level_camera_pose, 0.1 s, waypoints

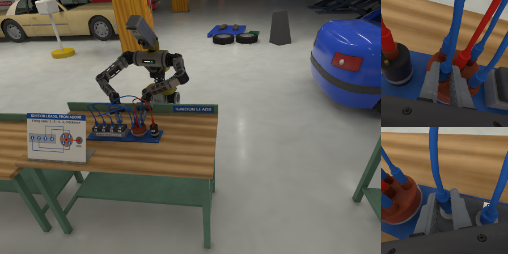R -550 885 1468, 28 52 -81, -94 -1 -33, 18. L -390 884 1475, -12 55 -83, -99 0 15, 16. Base. Camera 1013, -3 55 83, 100 6 0
R362721617528552419406499467018 L403721619488555417401500515016 B500500500

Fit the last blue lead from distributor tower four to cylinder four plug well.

R362724617529553420406500466000 L402724619488556418401500515000 B500500501
